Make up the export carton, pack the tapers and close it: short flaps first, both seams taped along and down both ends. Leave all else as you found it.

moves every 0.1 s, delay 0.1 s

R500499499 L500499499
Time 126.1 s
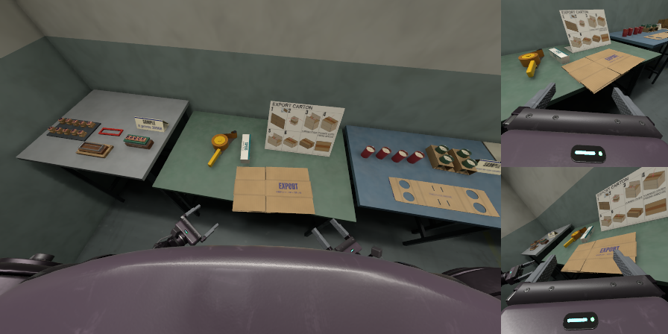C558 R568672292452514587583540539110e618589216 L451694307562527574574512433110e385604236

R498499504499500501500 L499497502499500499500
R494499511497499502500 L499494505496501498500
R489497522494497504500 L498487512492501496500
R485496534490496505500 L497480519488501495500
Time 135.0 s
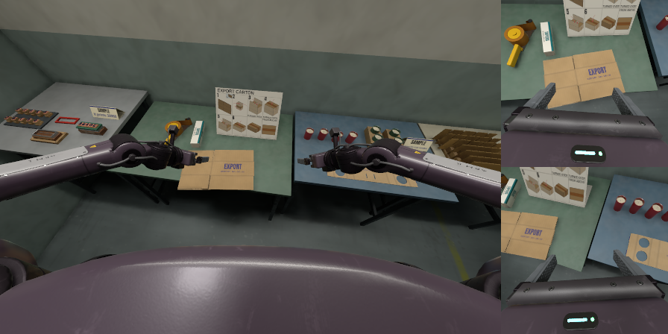C559 R562647352486579560597500524110e625563262 L440647355518579559596500471110e374562268

hold
hold
hold
hold
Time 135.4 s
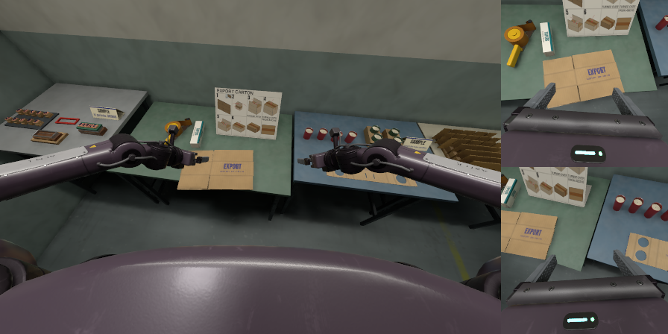C558 R562647352486579560597500524110e624563262 L440647356518579559596500471110e373562268

hold
Re500503501 L500498498e500503501
R501498498e500506500 Le500506500
Re500508500 Le500508500
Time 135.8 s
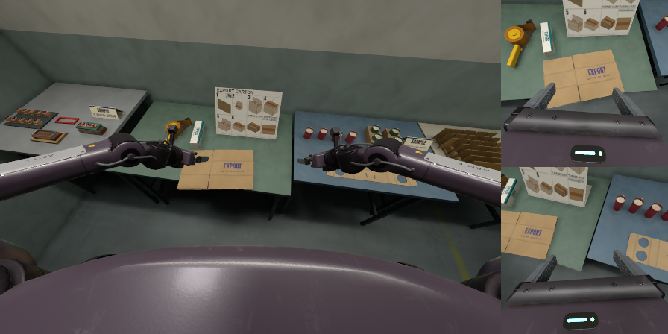C558 R562646352486579560597500524110e624562262 L440646355518579559596500471110e373561268

Re500510500 L500498500e500510500
R499499499e500512500 Le500512500
Re500513500 Le499513499
Re500513500 Le499513499
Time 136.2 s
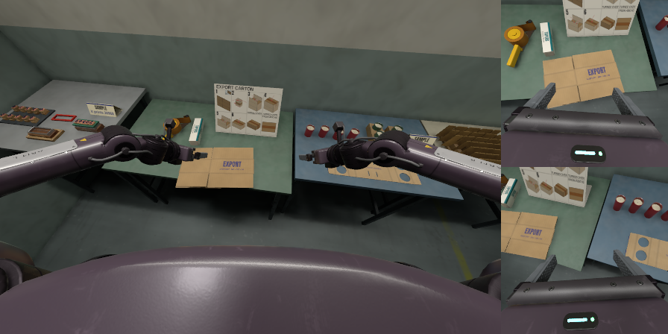C558 R562640352486579560597500524110e625560261 L440639356518579559596500471110e373559267

Re500512500 Le500512501
Re500514501 Le500513500
Re500515501 Le500515500
Re500516501 Le500516500
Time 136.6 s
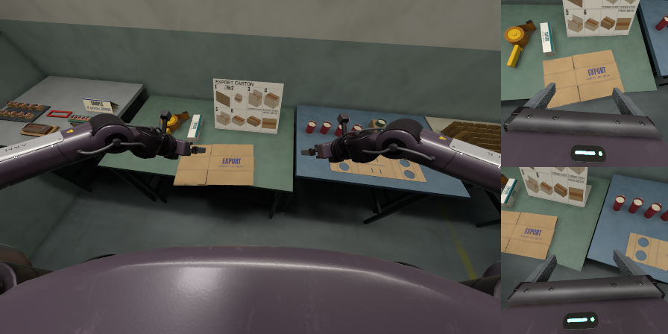C558 R562631352486579560597500524110e625558259 L440631356518579559596500471110e372557266

Re500515501 L500499499e500515501
R500500499e500513502 Le500513502
Re499511502 L500500499
Re499508502 Le501508502
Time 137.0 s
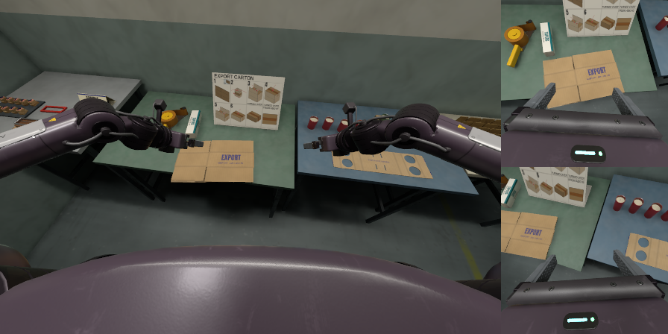C558 R562624352486579560597500524110e626556259 L440623356518579559596500471110e372556265

hold
hold
hold
hold
R493505498501498498493 L500504501500501500495
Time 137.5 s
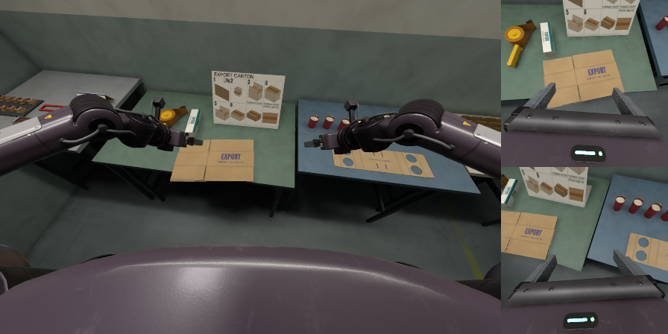C558 R562621352486579560597500524110e626556259 L440621356518579559596500471110e372555265

R483510497503494496487 L501509504500503500491
R470516497505490494500 L501516509500505500500
R461523495506487491480 L501522512500506500487
R454527494507485489500 L501526514500507500500
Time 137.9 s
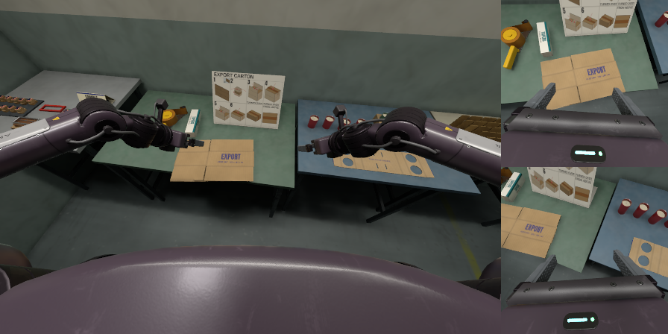C558 R555626352485577562595493532110e624558263 L440626358520579558594500467110e372557267

R450528494508483489485 L501528515501507500493
R450529493508483489500 L501528515501508500500
R451529492508483488493e474517534 L502528514500508500496
R450528492508483488500e470516535 L502527514500508500500
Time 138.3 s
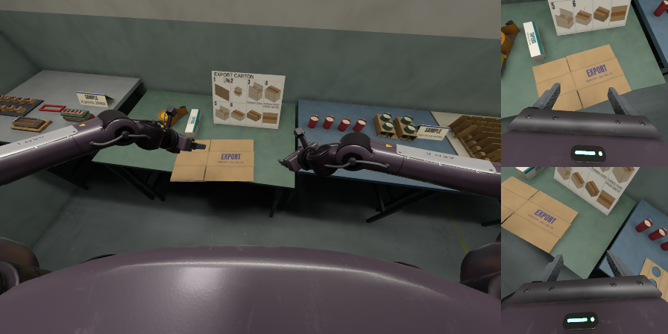C558 R534639349482573566581473552084e617565276 L441638365526579555590500457092e375560271

R450528493508483489493e466515534 L502527514501508500496
R450529493508483489500 L502528514501507500500
R450529493508483489494 L502528515500507500495
R450529493508482489500 L502527515500508500500
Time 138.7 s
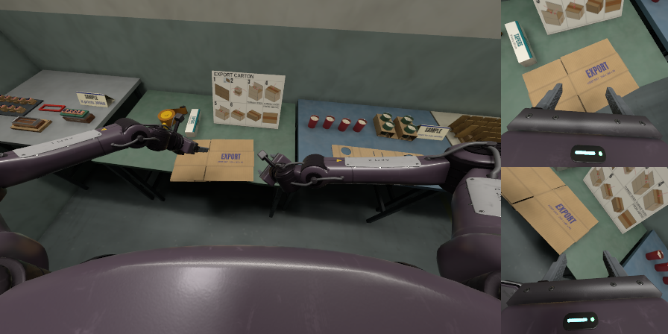C558 R511652347478569569559453566070e601572291 L442651372533579552584500446084e379565278

R451529493508482489493 L502527514500508500496
R451528492508483488500 L502527514500508500500
R451528492508483488494 L502526514501507500495
R453527492507484490500 L502525513501507500500
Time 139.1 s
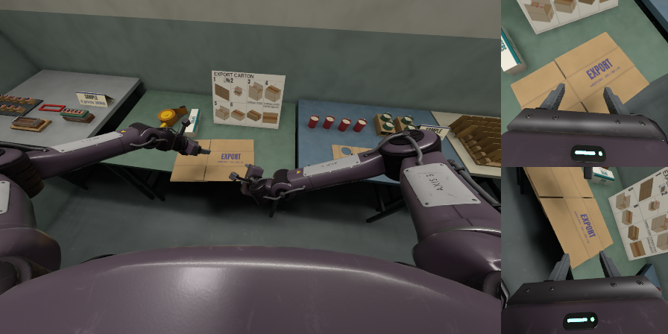C559 R489665344471565570530436571057e579577303 L442664379539579547577500436075e387571286

R458524493507486491493 L502523512500507500496
R469518494505489493500 L503517509500505500500
R481511496503492496500 L502510505500503500500
R492504497501496498500 L501504501
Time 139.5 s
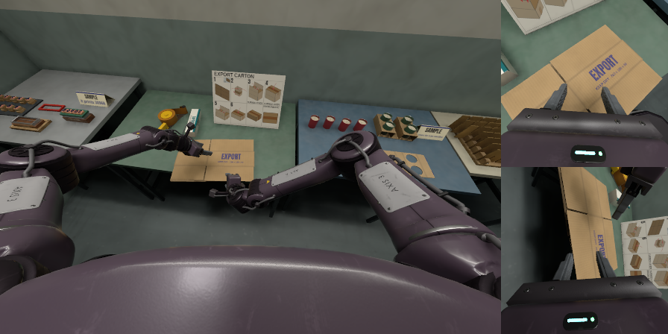C559 R470676341465562570505427568044e558582305 L443674385544579543570500429066e396576292

hold
R501499498500500500500
L501498499
hold
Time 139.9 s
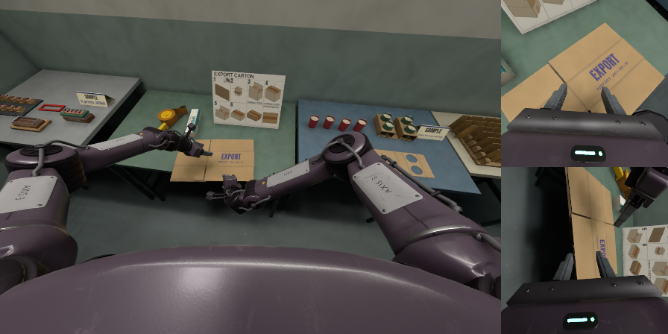C559 R468677341464562570501426567044e555582305 L443675385545579543569500428066e397577293

hold
L502498499
R502499499
hold
L501498499
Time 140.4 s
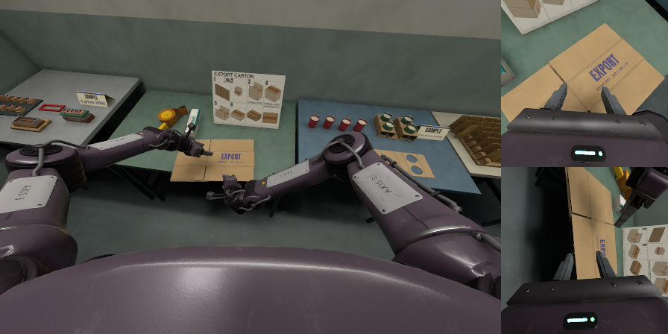C559 R468677341464562569501426567044e555582305 L444675385545579543569500428066e397577293

hold
hold
R501502502 L504503498
R501505505 L509507498
R502510508 L515514499
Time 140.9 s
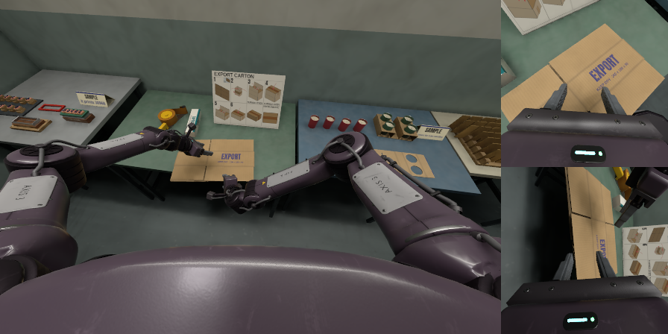C559 R468678342464562569501426567044e555582305 L444676385545579543569500428066e398578294

R502514511 L520519499
R502517514 L522523498
R501518514 L520524499
R501517511500501500500 L515522499
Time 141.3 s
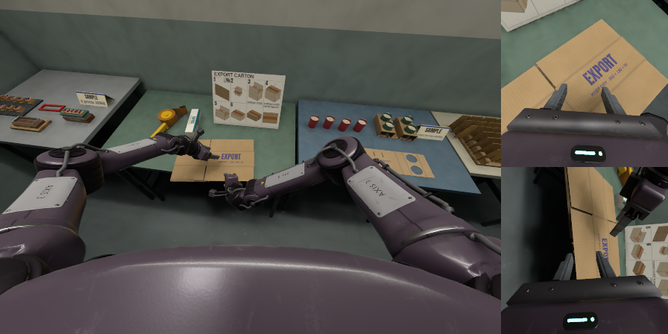C559 R468684347464562570501426567044e552585304 L452684385545579542569500428066e404583296

R501515509e495517491 L510520498
R501513506e498517490 L505515498
R502511503e498513492 L502511498
R501506501 L501507499
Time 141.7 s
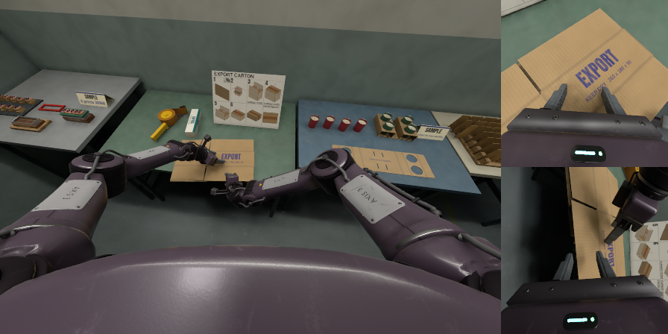C559 R468691351465562570502426567044e550592300 L456694385545579542569500428066e413590297

R501504500 L500505498
hold
L500505498
hold
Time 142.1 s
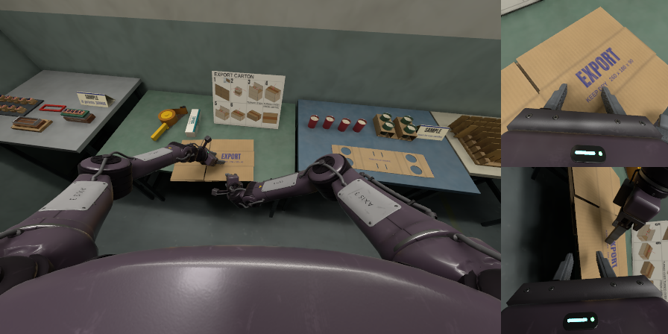C558 R468694353465562570502426567044e548594300 L456695387545578543569500428066e414591298

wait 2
R501500500
R501499500
R501498501
R501498503
R501498505
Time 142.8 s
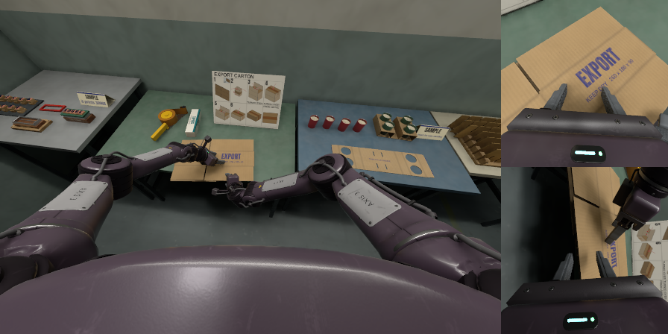C558 R468694353465562570502426567044e548594300 L456695387545578543569500428066e414591298

R501498506
R501498507
R501499506
R501499505
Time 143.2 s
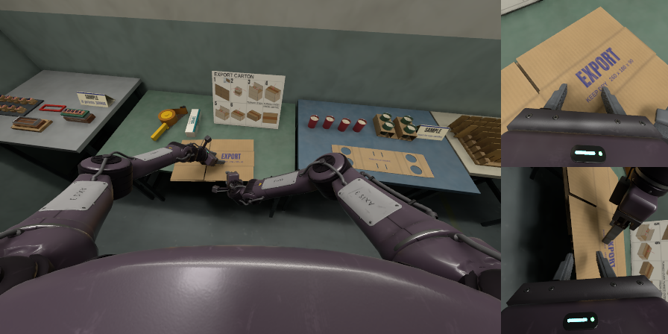C558 R469693356465562570502426567044e548593300 L456695387545578543569500428066e414591298

R500497503501500500500
R500492501504500500500
R500485502508500500500
R500479505511500500500
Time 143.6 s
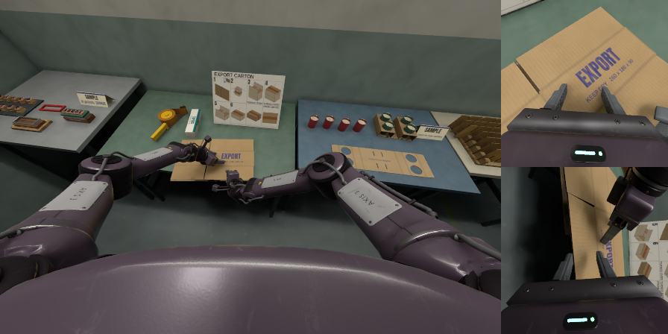C558 R468692357465561571501424565044e548593300 L456695387545578543569500428066e415591298

R501477509511500501500
R501479514509500501500
R501487517 L501505495499501501500
R501497519501501500500 L501505494
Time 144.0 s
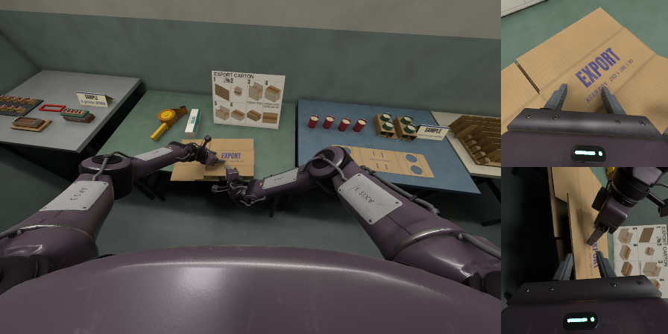C558 R469685358464552578501417555045e548589302 L456695387545578544570500428066e415591298

R502505516498501500490
R502508511498501501500
R502508505499501501479
R502507500499500500500
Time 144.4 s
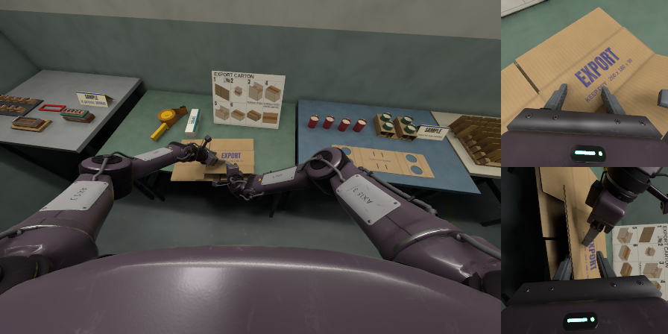C558 R469685364464552578501417556045e546591301 L456695387545578544569500428066e415591298

R501505499499500500482
R501505499
R501504499500500500488
R501503499e500507495
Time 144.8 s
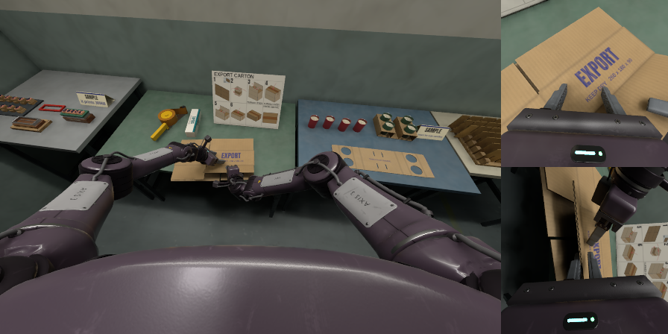C558 R469689364464553577501418557012e545593300 L456695387545578544569500428066e415591298

Re502507496
hold
hold
hold
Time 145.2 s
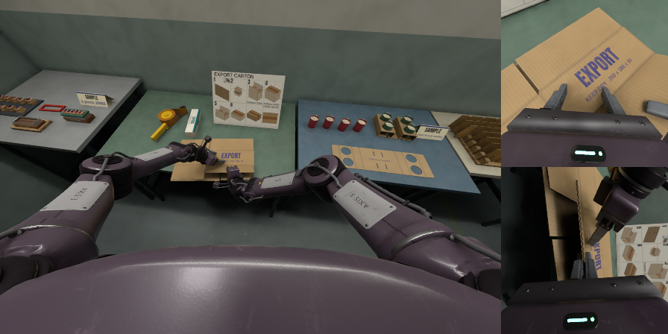C558 R468689364464552577501417556003e546594299 L456695387545578544569501428066e415591298

hold
hold
L493498495
R502501502 L485490496498500501500
R502502502 L474476500
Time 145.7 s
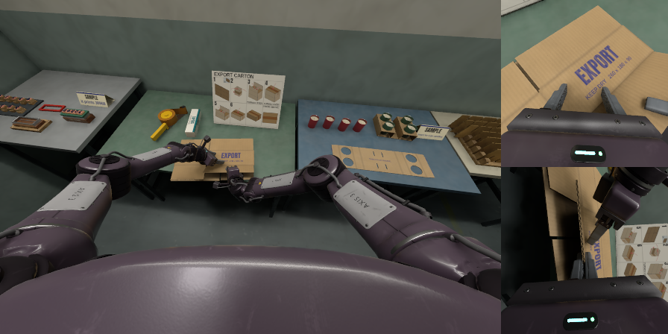C558 R468689364464552577501417556003e545594298 L454694386545578543569500428066e414591297

R502501501498499500500 L467464501500499500491
R502499500 L461459497
R502497501499499500500 L459459492500499500477
R501493500500500500500 L459462485
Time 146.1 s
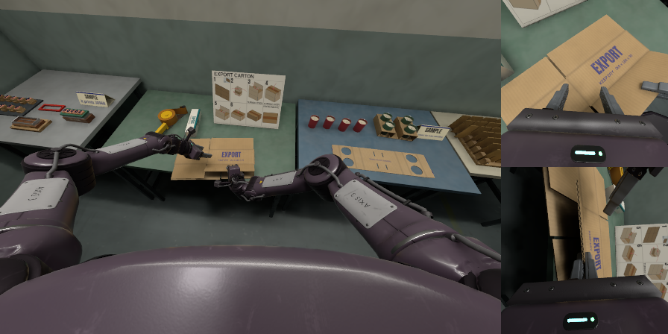C559 R469689365463552577501417556003e546594298 L441681386544579544570500429061e400581294

R501489499501500500500 L459465478500500500483e467473478
R501487498501500500500 L459466473
R502487498502499500500 L459467470499500500486
R501485498502499500500 L459468469
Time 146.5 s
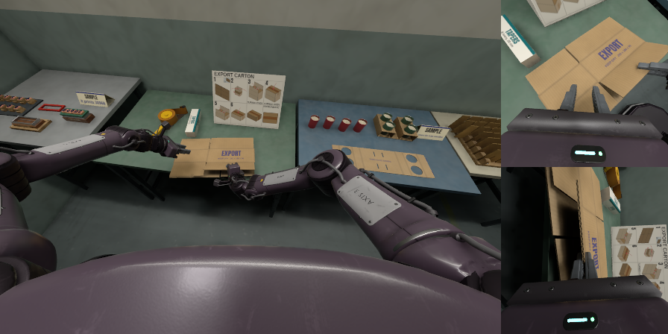C559 R470685365463551578500416554003e548591300 L422665378543578544571501429029e384568282

R501485498502500500500 L460468470500501500484
R501482498503500501500 L464467471500499500500
R501476498504500501500 L471465471500497500500
R501464497506500501500 L485462472500492500500
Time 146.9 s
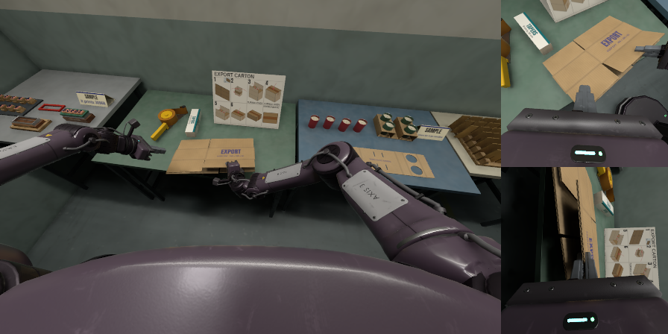C559 R470677365463547580500414550003e551587303 L403649363543579544572500431000e373560265

R501453496508500501500 L499458473500488500500
R501444495510500500500 L510455473500485500500
R501439494511500500500 L517455474500482500500
R501437495510500501500 L517460477500483500500
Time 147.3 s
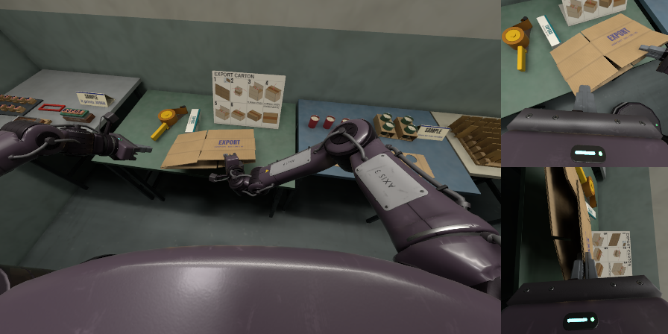C558 R470656363463537585499408540003e555575308 L403631351533579552584500446000e368555245

R500437496509500501500e509467506 L514467481499487500500
R499437498508500501500e512469503 L510477488499491500500
R501439499506500501500e517472502 L506488493500495500500
R503442501504500501500e521474500 L503496496
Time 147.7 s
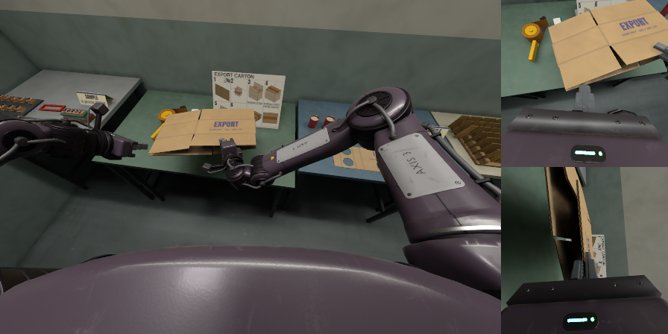C558 R469628362463526589500404528003e560560311 L407618345522579557593500463000e368555235

R506447502501499500500e527480495 L502498498
R513463505495498500500e538495493 Le500500503
R520481509489497501500
R522495509488497501500
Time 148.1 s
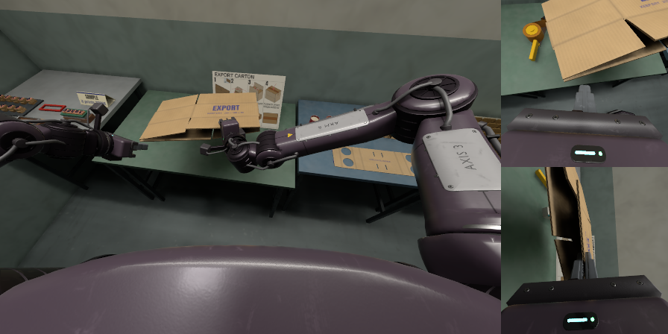C558 R474610364461531587498406533003e574552309 L408618344522579557593500463000e368555234

R518502507490498500500
R509503503495499500500
hold
hold
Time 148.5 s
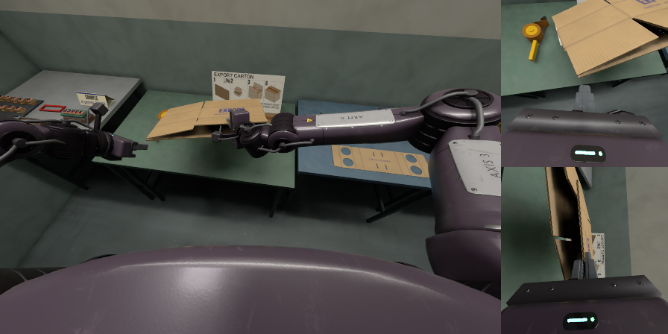C558 R479610367458542581497411545003e584556304 L407618344522579557593500463000e367555233

hold
R502499499
hold
hold
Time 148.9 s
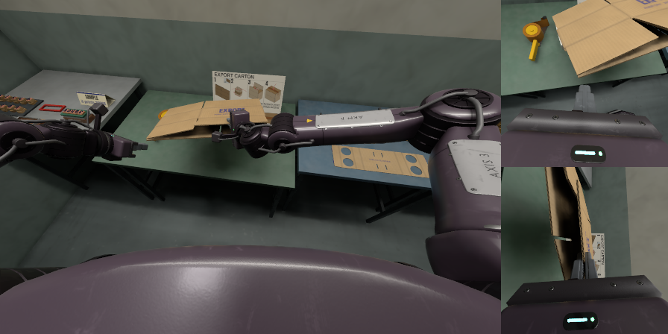C558 R479610367459542581497411545003e585556305 L408618344522579557593500463000e368555233

L502499499
hold
hold
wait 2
R502499498
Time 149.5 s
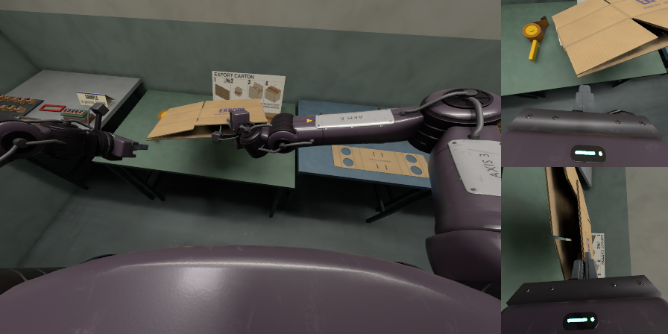C558 R479610367459542581497410544003e585556305 L408618344522579557593500463000e368555234

Re498496501 Le500496503
R501499499e496492502 Le500490504
Re495490502 L501500499e500485505
Re494489502 Le500483506
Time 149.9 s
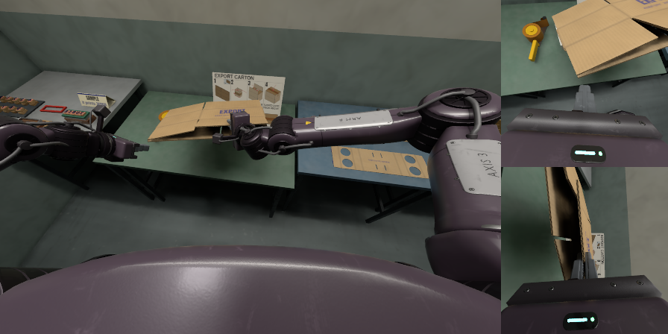C558 R479613367459541581497410544003e584556305 L408621344522579557593500463000e368555234

Re494488502 L501500498e500483506
Re494488502 Le500483506
Re493487502 Le500482507
Re493488502 Le500483507
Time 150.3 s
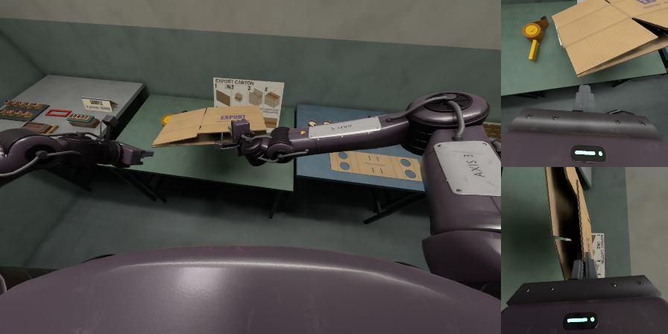C558 R479620367459541581497410544003e582558305 L408628344522579557593500463000e368555235

R501499498e494491502 L501498499e500487507
Re496494501 Le500491506
hold
hold
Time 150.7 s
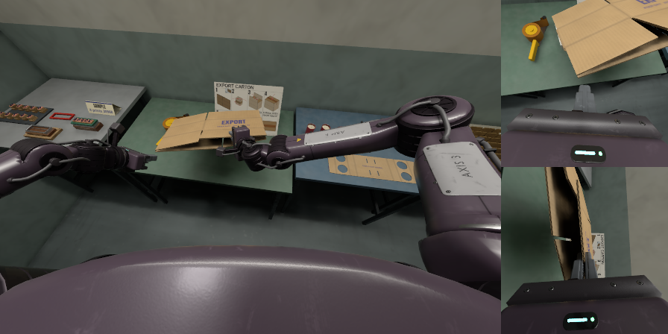C558 R479627367459542581497410544003e580560306 L408635344522579557593500463000e368556237

hold
hold
hold
hold
R501498499 B502504500
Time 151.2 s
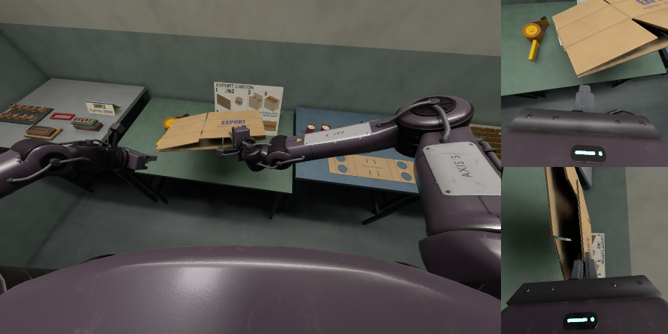C558 R479627367459542581497411545003e580560306 L408634344522579557593500463000e367555237

B507511499
B513520499
L498501501 B518528499
B523535499
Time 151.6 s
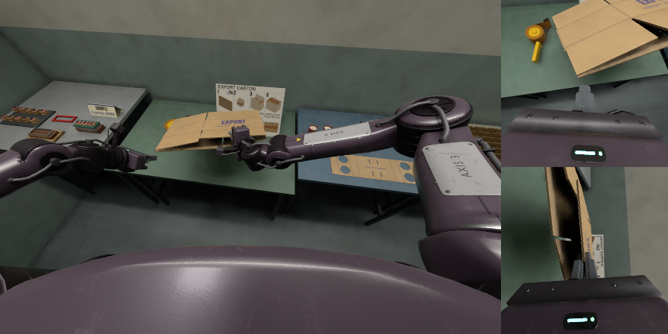C558 R478626368458541581498410544003e580560307 L407634345522579558593501463000e367555237

B527541499
B530546499
B531550498
B533552498
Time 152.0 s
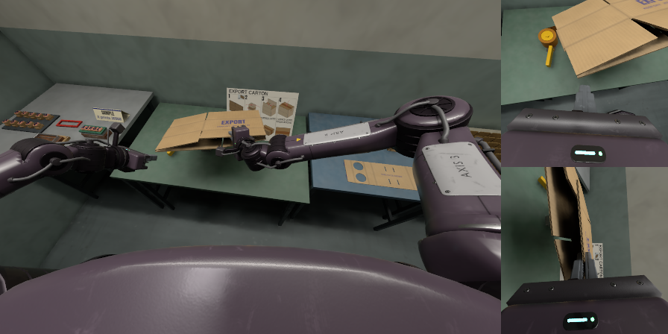C558 R479627367459542581497411545003e582560304 L408634344522579557593500463000e370555235

B534552498
B534552498
B532551498
B531548498
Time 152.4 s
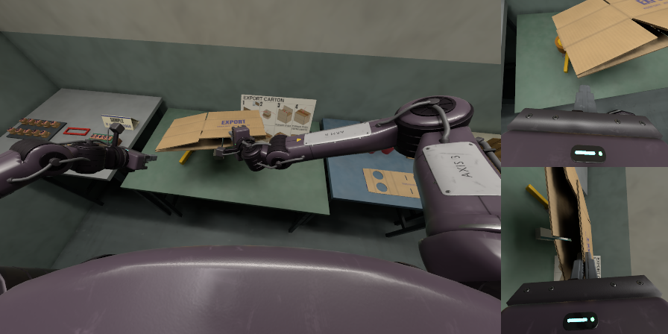C558 R479627367459542581497411545003e583560304 L408634344522579557593500463000e371555234

B528544498
B525538499
B520532499
B516524499
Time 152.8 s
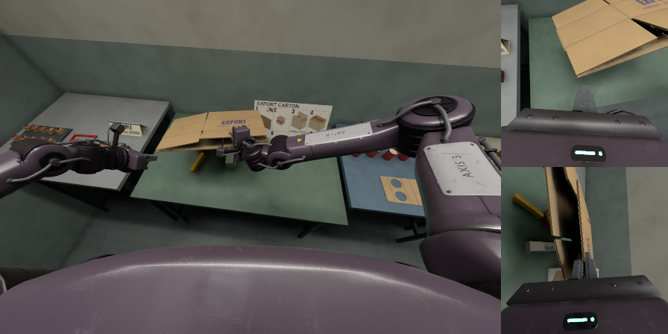C559 R480627366459542581497411545003e584560304 L409635344523579557593500463000e370555234

B510516499
B505508500
hold
hold
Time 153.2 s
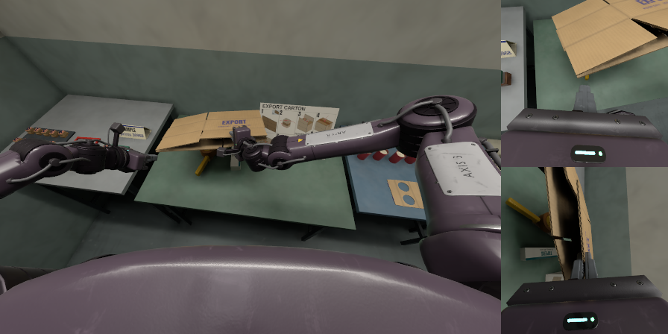C559 R480627366459542581497411545003e582560305 L409634343522579557593500463000e369555235

hold
hold
hold
hold
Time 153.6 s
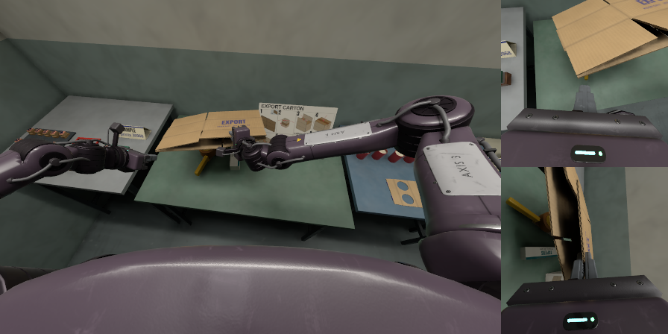C558 R479626367459541581497410544003e580560306 L408634344522579557593500463000e367555237

hold
hold
hold
R503499498500500500500
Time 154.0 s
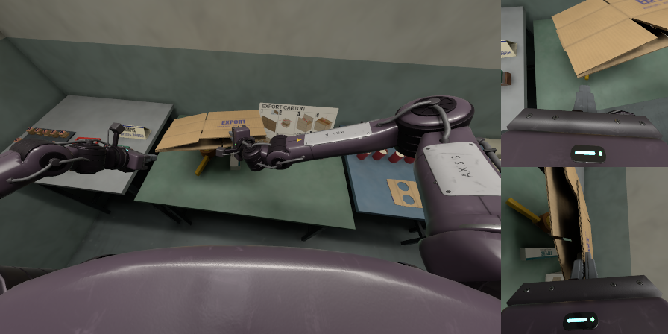C558 R479627367459542581497411545003e581560306 L408634344522579557593500463000e368555236

R507501499496499500500 L505499500500504500500
R514502500490498499500 L509498502500509500500
R525504500483496497500 L516497503501515499500
R535507499476495496500 L522496504501520499500
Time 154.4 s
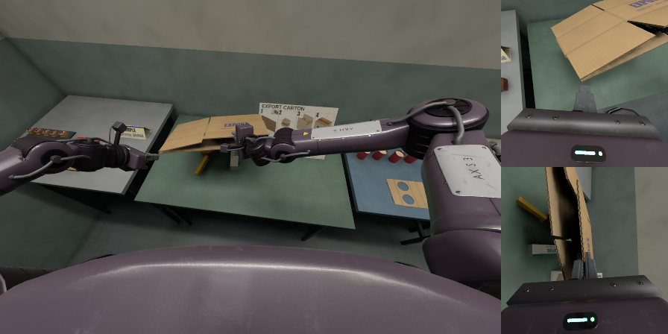C558 R483628367457552574494416554003e584560305 L411634345528579555589500455000e368555238

R543508498471495495500 L525496505501523500500
R545507497469494495500 L526496505501525499500
R545506497469494495500 L525496505500526499500
R545505497469494494500 L524496505500526499500
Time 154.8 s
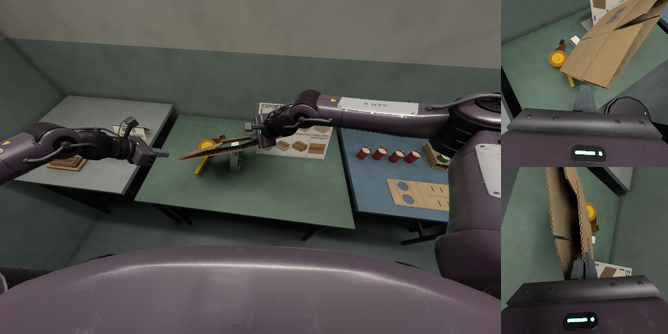C558 R501632366457581540482449584003e593555300 L421633347547578542567500426000e367556247

R543504497470494494500 L523496504501524499500
R539503496473495495500 L521496503501522499500
R529501496480496496500 L516497501501517500500
R519499497488497497500 L511497500500510500500
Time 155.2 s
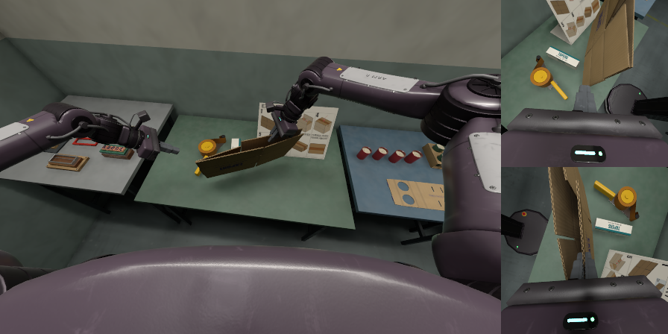C559 R519634365462592497472491596003e586549303 L430631349560577524537500407000e370556259

R510499497494499499500 L506498498500505500500
R504499498499500500500
hold
R501499499500500500500
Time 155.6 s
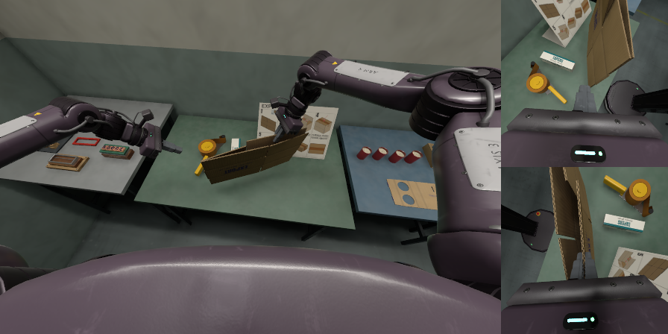C559 R523634364464593489470500595003e581548305 L433631349561577519530500405000e372555263

L501499500
hold
hold
hold
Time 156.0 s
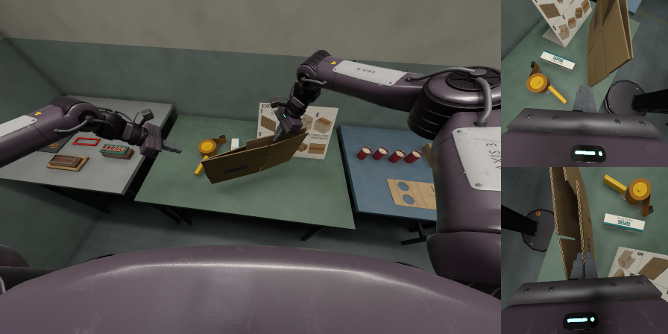C559 R523634365464593489470500595003e580548306 L432631350561577519530500405000e372555264

R501498497 L500499497
R501498496
L500500498
hold
